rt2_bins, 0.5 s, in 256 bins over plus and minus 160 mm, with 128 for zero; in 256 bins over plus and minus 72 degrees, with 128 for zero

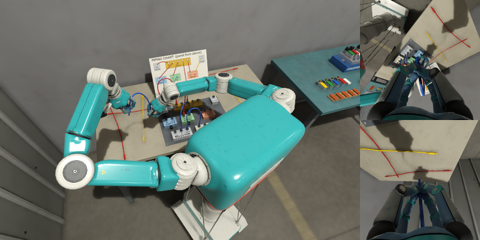R 496 149 215, 36 44 -82, -36 88 31, 4, tips 0 -7 121, 7 0 121, 0 10 122, -11 0 122. L 399 294 444, 12 -27 -95, 38 90 -21, 0, tips 0 0 121, 7 0 123, 0 -14 121, -11 0 120. Base. Camera -177 445 1075, 49 -37 -79, -59 -81 1

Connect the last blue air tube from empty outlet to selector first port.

0 106 102 139 125 132 109 255 128 128 128 128 128 128 128 128 128 128 129 128 140 109 97 125 124 122 255 128 128 128 128 128 128 128 128 128 128 128 128 128 128 128
